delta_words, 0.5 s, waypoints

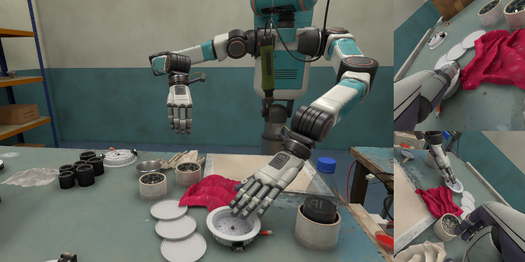R -38 225 768, 0 100 0, 11 0 -99, 40, tips 15 20 122, 21 75 123, 4 75 123, -13 76 120, -27 77 107. L 161 347 512, 0 100 0, 88 0 47, 26, tips 56 -104 74, 27 -140 92, 5 -150 97, -17 -142 92, -39 -120 81. Camera 1148, 0 30 96, 100 1 0

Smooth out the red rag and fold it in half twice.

R right 13 down 12 near 43 cw 1 open 1t500500501i500500501m500499500r500500500l500500500 L left 1 down 6 near 1 tipaway 0 open 1t500500499i501501500m500501500r500500501l500500500
